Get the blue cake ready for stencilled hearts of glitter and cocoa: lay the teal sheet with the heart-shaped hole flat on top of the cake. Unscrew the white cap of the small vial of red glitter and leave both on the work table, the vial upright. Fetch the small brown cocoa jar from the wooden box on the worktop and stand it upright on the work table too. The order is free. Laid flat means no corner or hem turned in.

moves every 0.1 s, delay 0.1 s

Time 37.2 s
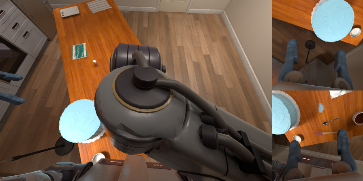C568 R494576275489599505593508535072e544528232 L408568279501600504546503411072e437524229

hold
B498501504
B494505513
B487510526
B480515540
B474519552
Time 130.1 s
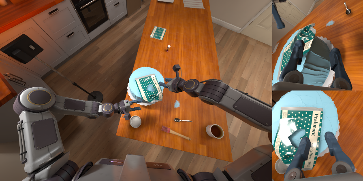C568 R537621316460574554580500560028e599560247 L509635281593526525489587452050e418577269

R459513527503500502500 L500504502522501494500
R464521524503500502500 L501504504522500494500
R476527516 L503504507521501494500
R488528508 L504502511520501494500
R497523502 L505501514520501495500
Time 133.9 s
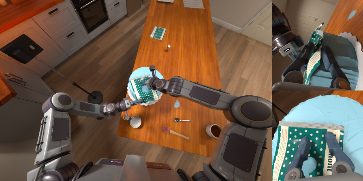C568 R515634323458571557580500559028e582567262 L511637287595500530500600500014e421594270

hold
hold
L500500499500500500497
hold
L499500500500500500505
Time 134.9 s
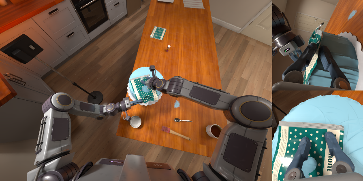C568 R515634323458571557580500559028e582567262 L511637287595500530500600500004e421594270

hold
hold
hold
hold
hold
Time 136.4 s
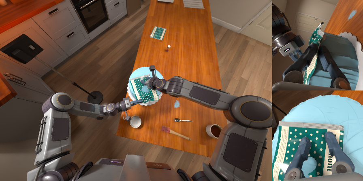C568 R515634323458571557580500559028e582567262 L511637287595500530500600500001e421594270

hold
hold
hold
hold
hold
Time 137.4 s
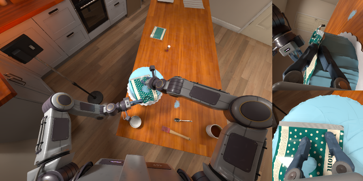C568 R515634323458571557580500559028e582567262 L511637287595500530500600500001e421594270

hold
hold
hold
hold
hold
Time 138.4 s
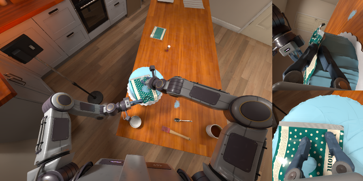C568 R515634323458571557580500559028e582567262 L511637287595500530500600500001e421594270

hold
hold
hold
hold
hold
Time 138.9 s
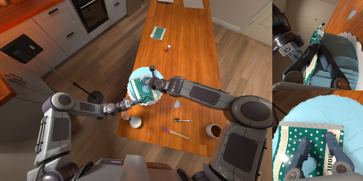C568 R515634323458571557580500559028e582567262 L511637287595500530500600500001e421594270

hold
hold
hold
hold
hold
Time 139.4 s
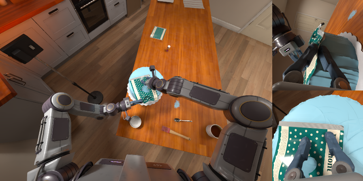C568 R515634323458571557580500559028e582567262 L511637287595500530500600500001e421594270

hold
hold
hold
hold
hold
hold
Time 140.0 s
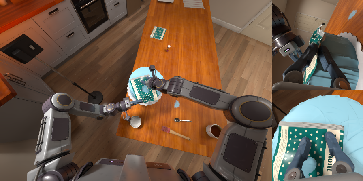C568 R515634323458571557580500559028e582567262 L511637287595500530500600500001e421594270

hold
hold
R500490500
R502480498
R510474492503499502500
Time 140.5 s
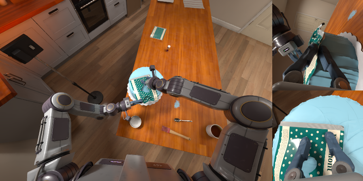C568 R515631323458571557580500560028e582565261 L511637287595500530500600500001e421594270

R521478483507499505500
R533486472511498508500 L501497499
R542493465513498510500 L501493499498500500500
R546497460514497512500 L500491500492500502500
R546500459515497512500 L500490501485500505500
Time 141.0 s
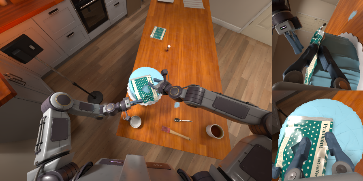C568 R529625312449556565579500562028e604568246 L511635287595501530500600497001e420592270

R542504459516497513500 L500491501481500507500
R537508460517497514500 L500493501479500508500
R530513462517497514500 L500494501478500508500
R526516464517498514500 L500495501478500507500
R523518465517498514500 L500494501478500507500
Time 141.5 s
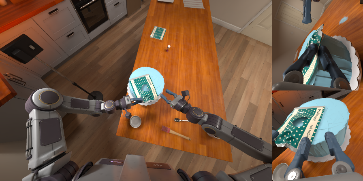C568 R544628295437529572576501565028e620586218 L511632288594520527490594467001e419578270

R521519466517499514500 L501495501478500507500
R515514476513499510500 L501495502478500508500
R508508487 L501495502479500508500
L500495502479500508500
L500495502478500508500
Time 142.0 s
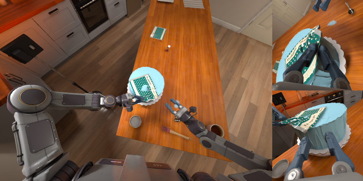C568 R550634286434509575575500566028e621591213 L511630288591538516480574436001e421566267

L500496502478500508500
L501496502478500507500
L501496502478500507500
L501497502478500507500
L501497502478500508500
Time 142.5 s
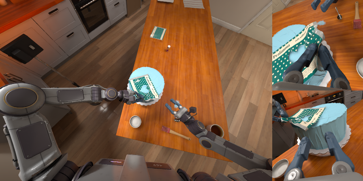C568 R550634286434509575575500566028e621591213 L511628289586550501474547415001e423560266

L501497502478500508500
L501498502478500508500
L500499502479500507500
L501499502479500507500
L501499502478500507500
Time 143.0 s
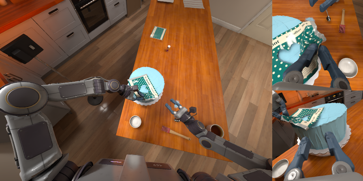C568 R550634286434509575575500566028e621591213 L511627290581557485471517406001e427560267

L501499502478500507500
L501500502478500507500
L501500502479500507500
L501501502478500507500
L500501502478500507500
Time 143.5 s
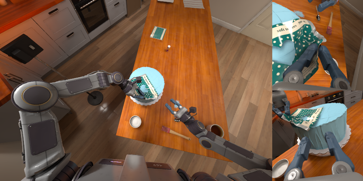C568 R550634286434509575575500566028e621591213 L512627291575556466471482406001e430565270

L501500502479500507500
L500500502486500505500
hold
hold
hold
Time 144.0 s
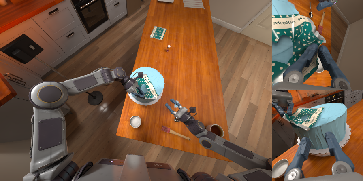C568 R550634286434509574575500566028e621591213 L512627291572553455472463411001e433570272

hold
hold
hold
hold
hold
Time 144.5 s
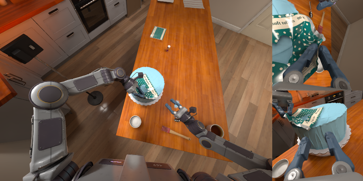C568 R550634286434509574575500566028e621591213 L512627292572553455472463411001e433570272

hold
hold
hold
hold
hold
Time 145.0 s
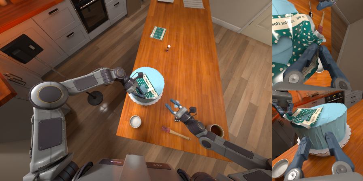C568 R550634286434509574575500566028e621591213 L512627292572553455472463411001e433570272

hold
hold
hold
hold
hold
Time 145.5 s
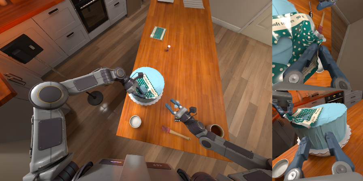C568 R550634286434509574575500566028e621591213 L512627292572553455472463411001e433570272

hold
hold
hold
hold
hold
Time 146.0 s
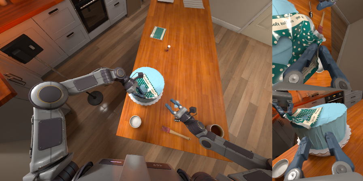C568 R550634286434509574575500566028e621591213 L512627292572553455472463411001e433570272

hold
hold
hold
hold
hold
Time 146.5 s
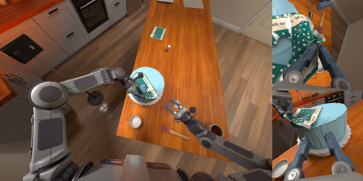C568 R550634286434509574575500566028e621591213 L512627292572553455472463411001e433570272

hold
hold
hold
hold
hold
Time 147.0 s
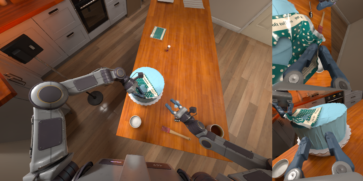C568 R550634286434509574575500566028e621591213 L512627292572553455472463411001e433570272

hold
hold
hold
hold
hold
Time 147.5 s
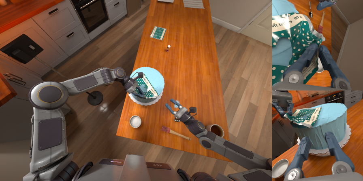C568 R550634286434509574575500566028e621591213 L512627292572553455472463411001e433570272

hold
hold
hold
hold
hold
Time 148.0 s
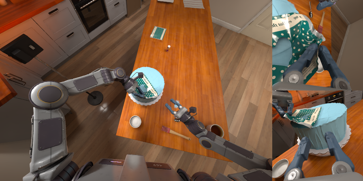C568 R550634286434509574575500566028e621591213 L512627292572553455472463411001e433570272

hold
hold
hold
hold
hold
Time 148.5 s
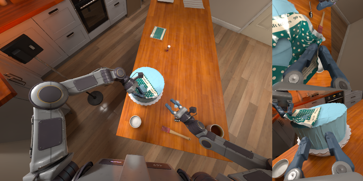C568 R550634286434509574575500566028e621591213 L512627292572553455472463411001e433570272

hold
hold
hold
hold
hold
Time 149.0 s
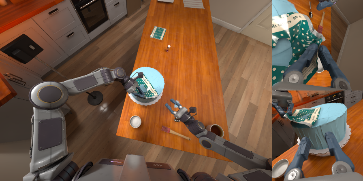C568 R550634286434509574575500566028e621591213 L512627291572553455472463411001e433570272

hold
hold
hold
hold
hold
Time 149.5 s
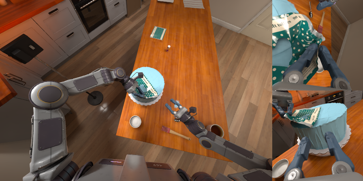C568 R550634286434509574575500566028e621591213 L512627292572553455472463411001e433570272

L506500498500494500500
L512500497500489500500
L516500497500484500500
L517500498500483500500
L517500500500482500500
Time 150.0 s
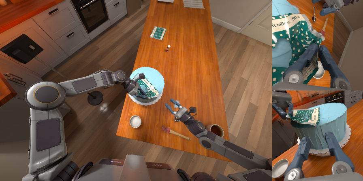C568 R550634286434509574575500566028e621591213 L517627291578554467487463408001e431569272

L517499500500483500500
L517500501500483500500
L517500501500483500500
L517500502500482499500
L516500503500483499500
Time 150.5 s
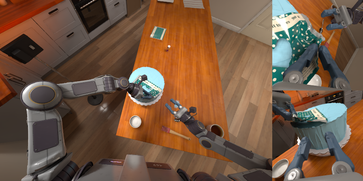C568 R550634286434509574575500566028e621591213 L524627291584553488510462408001e431568271

L511500503500488500500
hold
hold
hold
hold
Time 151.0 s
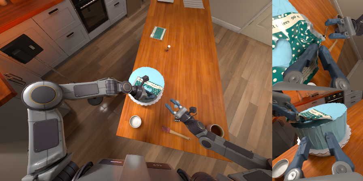C568 R550634286434509574575500566028e621591213 L527627292585553497520462410001e432567271

hold
hold
hold
hold
hold
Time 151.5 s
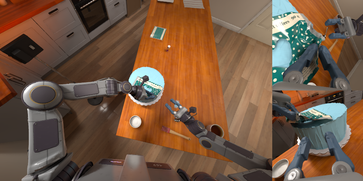C568 R550634286434509574575500566028e621591213 L527627292585553497520462409001e432567271

hold
hold
hold
hold
hold
hold
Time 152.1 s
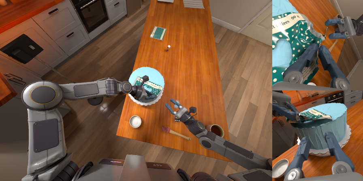C568 R550634286434509574575500566028e621591213 L527627292585553497520462409001e432567271

hold
hold
hold
hold
hold
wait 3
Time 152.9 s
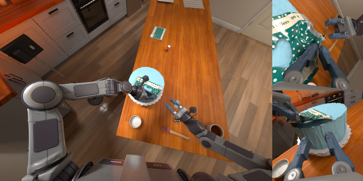C568 R550634286434509574575500566028e621591213 L527627292585553497520462409001e432567271

hold
hold
hold
hold
hold
hold
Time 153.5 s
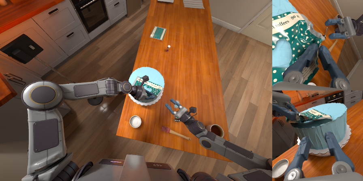C568 R550634286434509574575500566028e621591213 L527627292585553497520462409001e432567271

hold
hold
hold
hold
hold
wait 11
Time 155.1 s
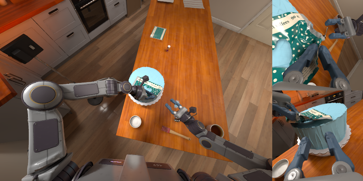C568 R550634286434509574575500566028e621591213 L527627292585553497520462409001e432567271

hold
hold
hold
hold
hold
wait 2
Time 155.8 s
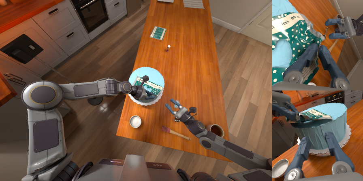C568 R550634286434509574575500566028e621591213 L527627292585553497520462409001e432567271

hold
hold
hold
hold
hold
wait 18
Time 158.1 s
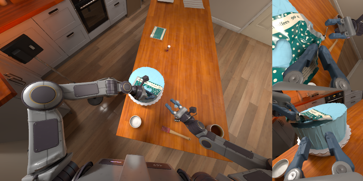C568 R550634286434509574575500566028e621591213 L527627292585553497520462409001e432567271

hold
hold
hold
hold
hold
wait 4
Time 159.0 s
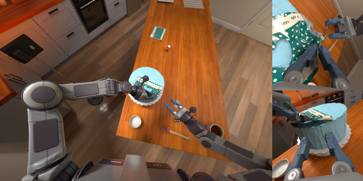C568 R550634286434509574575500566028e621591213 L527627292585553497520462409001e432567271

hold
hold
hold
hold
hold
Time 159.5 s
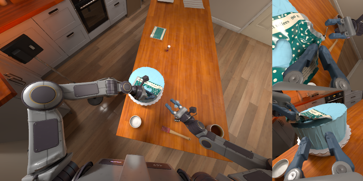C568 R550634286434509574575500566028e621591213 L527627292585553497520462409001e432567271

hold
hold
hold
hold
hold
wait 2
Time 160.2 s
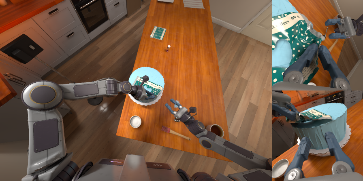C568 R550634286434509574575500566028e621591213 L527627292585553497520462409001e432567271

hold
hold
hold
hold
hold
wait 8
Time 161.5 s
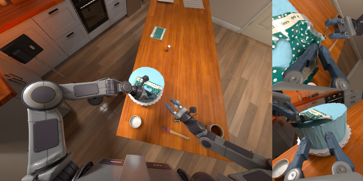C568 R550634286434509574575500566028e621591213 L527627292585553497520462409001e432567271

hold
hold
hold
hold
hold
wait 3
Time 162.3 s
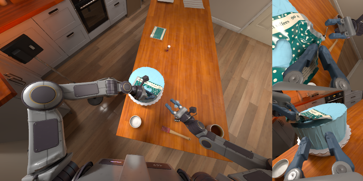C568 R550634286434509574575500566028e621591213 L527627292585553497520462409001e432567271

hold
hold
hold
hold
hold
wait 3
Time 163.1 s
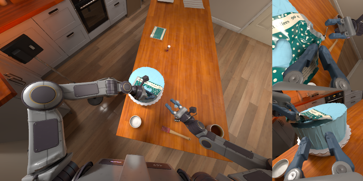C568 R550634286434509574575500566028e621591213 L527627292585553497520462409001e432567271

hold
hold
hold
hold
hold
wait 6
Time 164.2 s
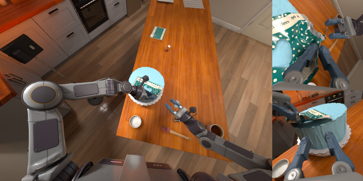C568 R550634286434509574575500566028e621591213 L527627292585553497520462409001e432567271

hold
hold
hold
hold
hold
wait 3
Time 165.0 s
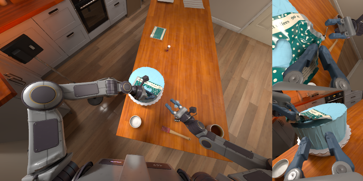C568 R550634286434509574575500566028e621591213 L527627292585553497520462409001e432567271

hold
hold
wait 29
R498499501500493500508 L500498500
R497499502500486501500 L500497500
R496498503501481501500 L500496500
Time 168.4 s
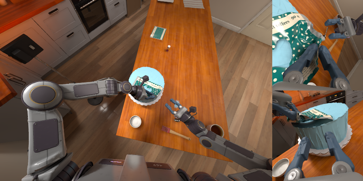C568 R550633286429508570570500571031e621591214 L527627292585553497520462410001e432567271

R496499502500479501500 L500497500
R496498502500478501500
R496498502500478501500 L500499500
R496498502501479501500
R496499501501479501500
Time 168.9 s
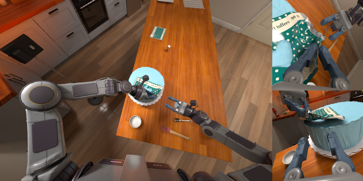C568 R548633287410506544544501590036e619589221 L527626292585553497520463409001e432567271

R496499501500479501500
R496498502500479501500
R495498501500479501500
R495499501501479501500
R494499501501480501500
